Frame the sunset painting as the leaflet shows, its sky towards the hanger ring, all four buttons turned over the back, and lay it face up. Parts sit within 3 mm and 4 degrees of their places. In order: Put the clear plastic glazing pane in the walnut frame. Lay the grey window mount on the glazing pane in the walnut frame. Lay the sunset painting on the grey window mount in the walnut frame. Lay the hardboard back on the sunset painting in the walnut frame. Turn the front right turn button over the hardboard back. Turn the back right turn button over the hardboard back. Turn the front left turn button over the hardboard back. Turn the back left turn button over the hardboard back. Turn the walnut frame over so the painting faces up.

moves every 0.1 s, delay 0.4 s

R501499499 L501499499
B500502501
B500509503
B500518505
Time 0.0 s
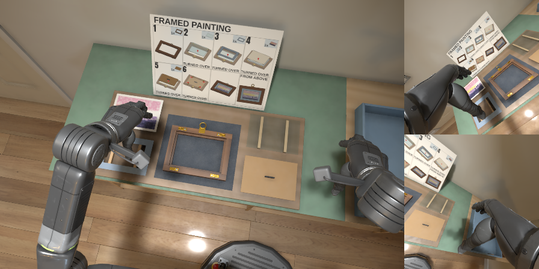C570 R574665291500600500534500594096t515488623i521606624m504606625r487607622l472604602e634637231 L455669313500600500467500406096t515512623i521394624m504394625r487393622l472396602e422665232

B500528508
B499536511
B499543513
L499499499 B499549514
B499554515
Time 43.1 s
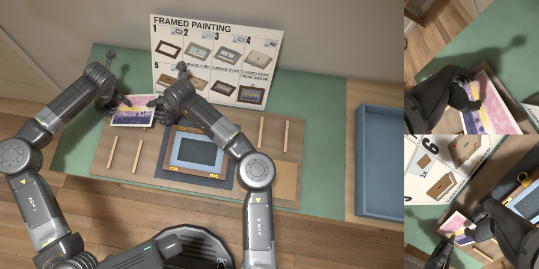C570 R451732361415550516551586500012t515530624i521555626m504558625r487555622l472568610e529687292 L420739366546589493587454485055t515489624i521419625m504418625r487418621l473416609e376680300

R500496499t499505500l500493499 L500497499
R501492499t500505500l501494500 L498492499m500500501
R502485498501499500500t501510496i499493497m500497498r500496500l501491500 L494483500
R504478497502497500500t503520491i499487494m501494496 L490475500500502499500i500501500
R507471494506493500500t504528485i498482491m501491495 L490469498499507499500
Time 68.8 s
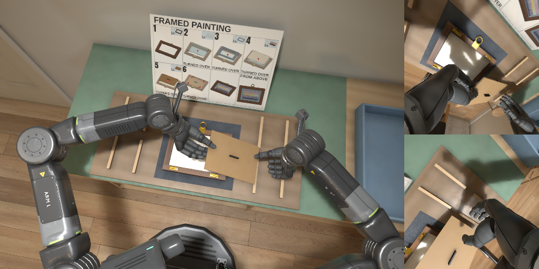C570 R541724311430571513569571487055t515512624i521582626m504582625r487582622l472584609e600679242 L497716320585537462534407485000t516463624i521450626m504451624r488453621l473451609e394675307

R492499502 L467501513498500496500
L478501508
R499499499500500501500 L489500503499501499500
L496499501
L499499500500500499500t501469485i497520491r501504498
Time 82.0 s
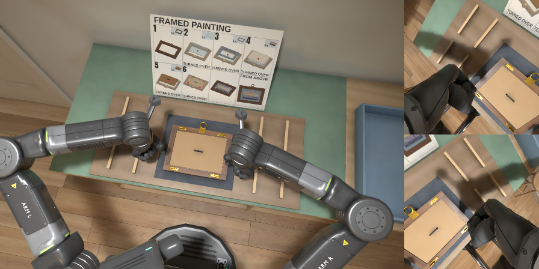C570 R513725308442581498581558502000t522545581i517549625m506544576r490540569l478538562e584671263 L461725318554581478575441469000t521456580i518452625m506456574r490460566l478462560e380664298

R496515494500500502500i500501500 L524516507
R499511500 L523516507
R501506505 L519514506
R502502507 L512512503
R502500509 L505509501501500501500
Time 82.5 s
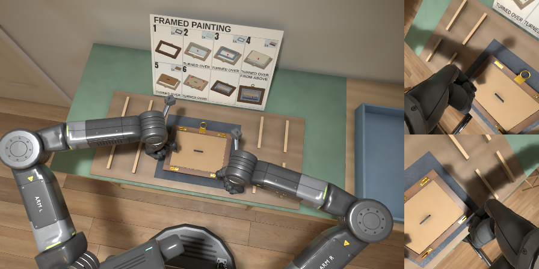C570 R506735298434575499575566502000t521544581i517546624m506544575r490540566l478538560e587677262 L471732322554581478575442469000t521456580i518452625m506456574r490460566l478462560e390666303

R502499510i499504502 L501506500
R500499510 L499503500500500500500
R498499510i499503501 L499502499i499498501
R496500509i500501500
R496500507 Li499496501
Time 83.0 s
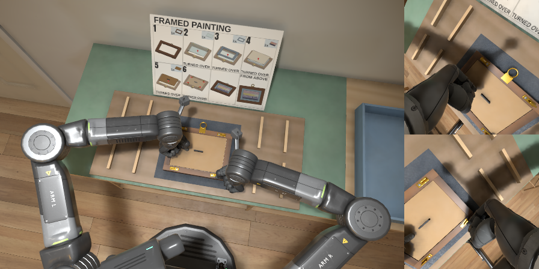C570 R506739300433574498574567502000t521544581i517548624m506544575r490540566l478538560e587679263 L479739324553582478576442469000t521456580i518452625m506456574r490460566l478461560e399670307

R496499505i500502501
R496499503i499504501
R497498501i499502501
R500495500i500499500
R503491504i500499500 Li499495502
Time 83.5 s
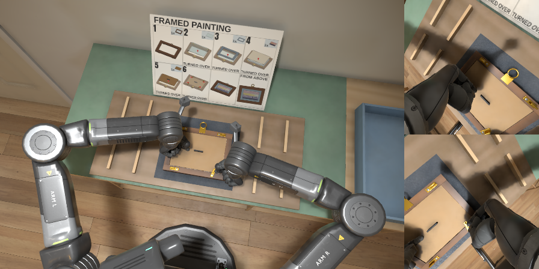C570 R506739305433574498574567502000t521544581i517548624m506544575r490540566l478538560e585679265 L479740325553582478576442469000t521456580i518456623m506456574r490460566l478461560e399670307

R508487513 Li499494502
R511488526 Li499493502
R511492539i500501500 Li498492502
R511497547e485500515
R510498551
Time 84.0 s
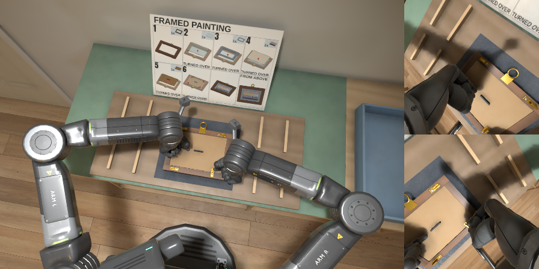C570 R505737307433574498574567502000t521544581i517548624m506544575r490540566l478538560e584679266 L479740325553582478576442469000t521456580i518456623m506456574r490460566l478462560e399670307

R510499549
R510500545i500502501
R508504534 Li498491503
R504509519
R501511506
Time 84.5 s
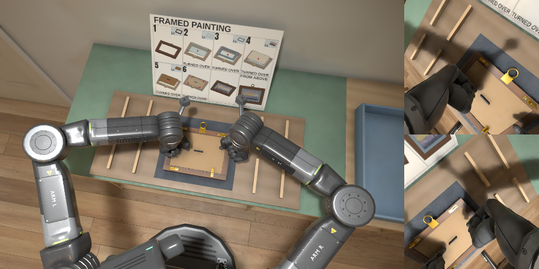C570 R511734326433574498574567502000t521544580i518546624m506544575r490540566l478538560e579678271 L479740325553582478576442469000t521456580i518455623m506456574r490460566l478461560e399670307

R500509498 Li498489503
R499505494
R499502491 Li498488503
R498500489
R497499488i499501500
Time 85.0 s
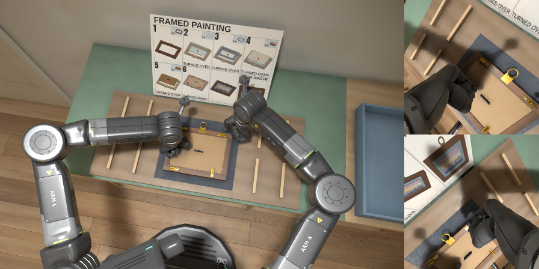C570 R514737341433574498574567502000t521544581i518548625m506544575r490540566l478538560e572682277 L479740325553582478576442469000t521456580i518455624m506456574r490460566l478461560e399670307

R496499489 Li498488503
R495499490
R493498492
R492498494i499503501 Li498487503
R492499496
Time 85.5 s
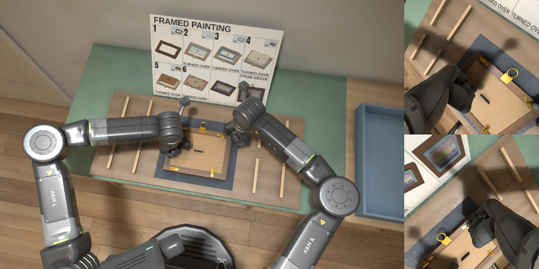C570 R513739338433574498574567502000t521544581i518547624m506544575r490540566l478538560e575682275 L479740325553582478575442469000t521456580i517454624m506456574r490460566l478461560e399670307

R494499498i499503501
R496499498 Li497486503
hold
hold
Ri500499500 Li497485503
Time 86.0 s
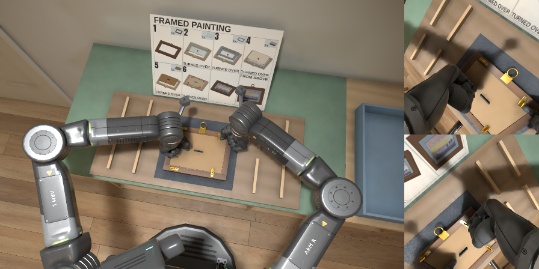C570 R510739334433574498574567502000t521544581i517548625m506544575r490540566l478538560e575682275 L479740325553582478575442469000t521456580i517454624m506456574r490460566l478461560e399670307

hold
Li497485503
R499498494 L497498498499500498500i497485503
R498497488i500499500 L495492496498500496500i497484503e490498497
R493495481500500498500i500499500 L490487490497500493500e479498494
R487495477500500496500e498489499 L485483482496500492500e471498491
R480497477500500493500 L478487472497500494500i500503499e466500489
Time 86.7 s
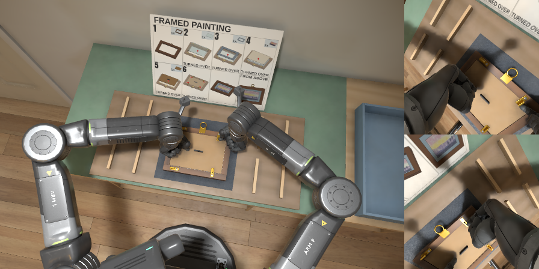C570 R509739333433574498574567502000t521544581i517549625m506544575r490540566l478538560e575682275 L479740325554582478575442469000t521456580i517453624m506456574r490460566l478461560e399670307

R476498482500500492500 L474492464499500497500i501508498e467497485
R480504487500499493500 L473500461i501508498
R488505493500500496500 L477502466
R495506496500500498500 L486508478
R499505498 L495511490
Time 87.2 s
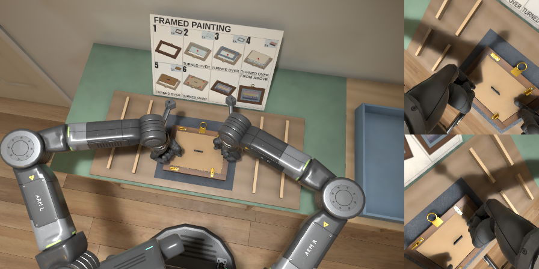C570 R505737325437578499577563502000t521544581i517548625m506544575r490540566l478538560e575678274 L474734318561575475569434472000t521456580i516444627m506456574r490460566l478462560e387669303

Ri500501500 L500510500
L501507504
R500501499i499505502 L501503507
L501500508
L502499510
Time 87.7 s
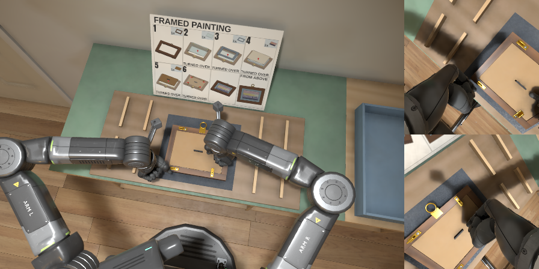C570 R499740321443582499582557503000t521544581i518545623m506544575r490540566l478538560e570677277 L465737304562574475569433472000t521456580i517452625m506456574r490460566l478462560e377670298

Ri499506502 L503499510
Ri499506502 L505499509
Ri499507502 L506499507
L507499505
L507499503
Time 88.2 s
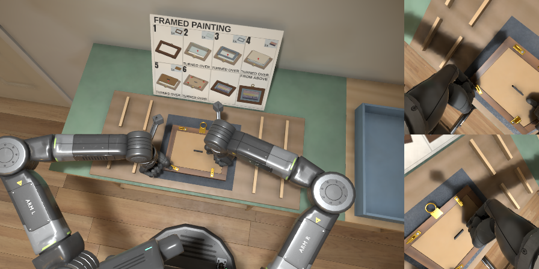C570 R499740321443582499582557503000t521544581i518544623m506544575r490540566l478538560e570677277 L466739309562574474569433472000t521456580i517452625m506456574r490460566l478462560e378671300

L506499502i500501500
L504498501
L501496500
Ri498508503 L499493501
Ri498509503 L498489509
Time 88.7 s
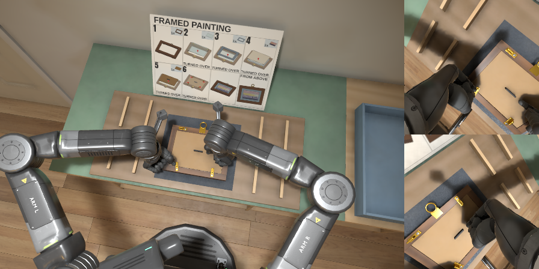C570 R499740321443582499582557503000t521544580i518544623m506544575r490540566l478538560e570677277 L468739312562574474569433472000t521456580i517452625m506456574r490460566l478462560e381672301

Ri498510503 L499487521e501494499
Ri498511503 L502490535
Ri498512503 L507495545
R501503499499500500500i498512503 L509499550
Ri498512503 L510499550
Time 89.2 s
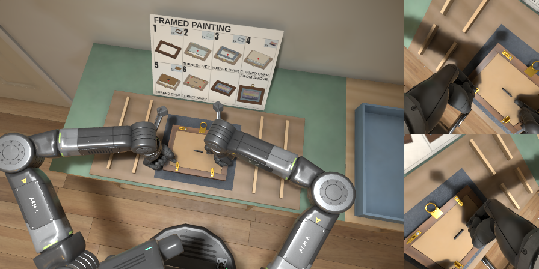C570 R499740321443582499582557503000t521544581i518545623m506544575r490540566l478538560e570677277 L469736315562574474569433472000t521456580i517452624m506456574r490460566l478462560e381671301

L509500547
L508502541e525506509
L505506528e517506506
L503510513e509507504
Ri498513504 L500510501e500505501
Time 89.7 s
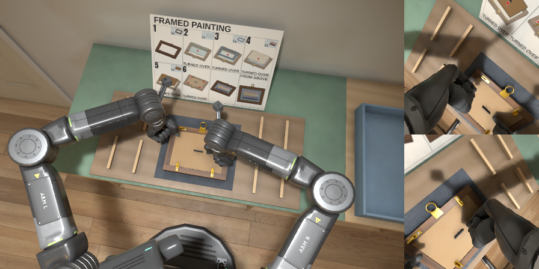C570 R499740321442582499582558503000t521544581i518545623m506544575r490540566l478538560e570677277 L472734339562574474569433472000t521456580i517452624m506456574r490460566l478462560e389673305

L499507495e498502500
Ri497514504 L498503492
Ri497515504 L497501490
Ri497516504 L498499489
L499499488
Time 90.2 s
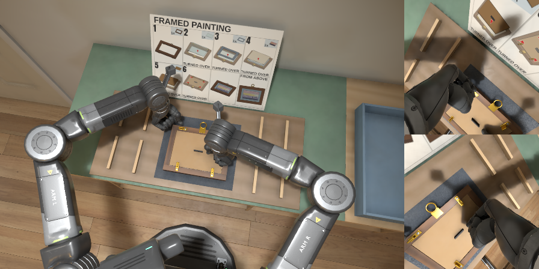C570 R499740321442582499582558503000t521544581i518545624m506544575r490540566l478538560e570677277 L473738348562574474569433472000t521456580i517452624m506456574r490460566l478462560e397676308

L501499489
Ri497516504 L502499489
L504498491
Ri497516504 L505499492
L504499495
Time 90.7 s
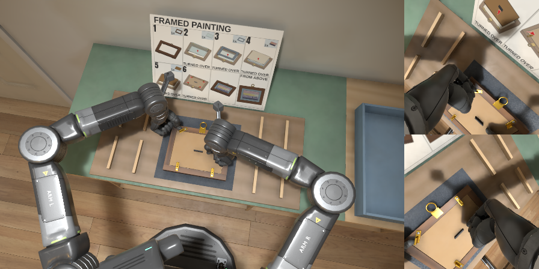C570 R499740321442582499582558503000t521544581i518546624m506544575r490540566l478538560e570677277 L472739343562574475569433472000t521456580i517453624m506456574r490460566l478462560e394676307

Ri497516504 L503499496
Ri497517504 L502499498
hold
hold
Ri497516504
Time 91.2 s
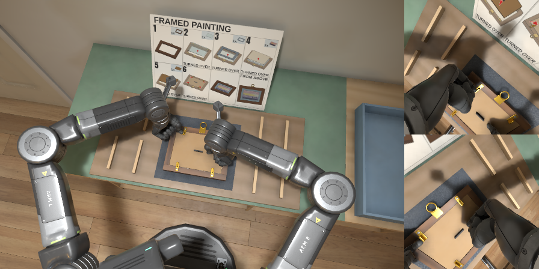C570 R499740321442582499582558503000t521544581i517546624m506544575r490540566l478538560e570677277 L474739340562574475569433472000t521456580i517452624m506456574r490460566l478462560e393675307

hold
R502502498 L500498499
R503499498i497517504 L498496500
R508495500499500500500 L494494501499500500500
R516491503499500501500i497516503 L488493503498500500500
R525491508498500503500 L483493505497500500500
R532494513497500505500i499507501 L479496507496500501500
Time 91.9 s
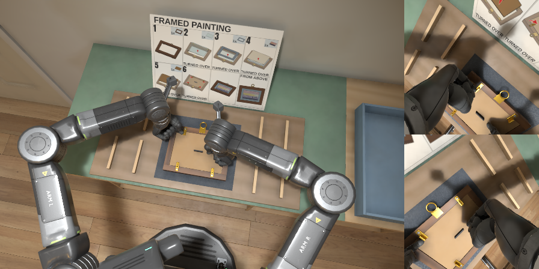C570 R499739321442582499582558503000t521544581i517547624m506544575r490540566l478538560e570677277 L474739340562574474569433472000t521456580i517452624m506456574r490460566l478462560e393675307

R537498517496500506500i500496499 L477500508496500501500e491500497
R538500518496501506500i501491498 L479504507496500501500e493502498
R534503517496501506500i502491498 L485506505497500501500
R528507514497500505500i501495499 L492509502
R518512509498500503500 L497512500
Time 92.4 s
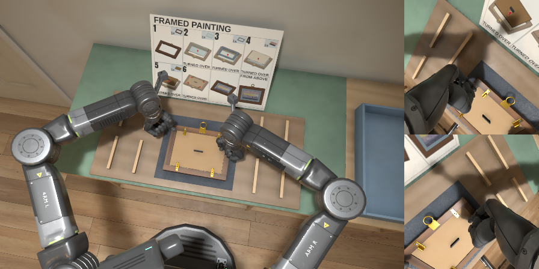C570 R510736326438579496579562500000t521544581i515559627m506544575r490540566l478538560e575677274 L466736342561573471569432475000t521456580i517452624m506456574r490460566l478462560e389675306

R508514504 L499512499
R502513501 L500509499500500500500
R500509499 L500506499
R499505499 L501503499
R498502499 L502501498
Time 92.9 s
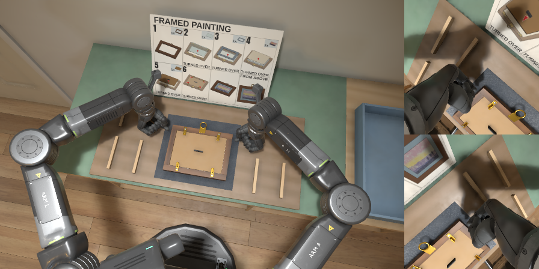C570 R523740333432573491573568496000t521544581i517548625m506544575r490540566l478538560e580683271 L461741344561573468570432478000t521456580i517452624m506456574r490460566l478462560e387677305

R496500500 L504500498
R494499500i500499500 L505499498
R492499501 L507499498
R492499501 L507499498
R493499500 L506499498
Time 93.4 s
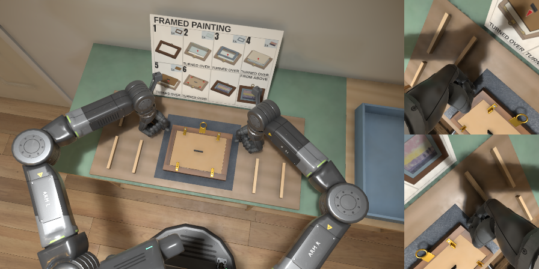C570 R523744333432573492573568496000t521544581i517548625m506544575r490540566l478538560e580685271 L461744344561573468570432478000t521456580i517452624m506456574r490460566l478462560e387679306

R494499500i500501500 L505499498
R494500500 L505499498
L505500498
hold
Ri500501500
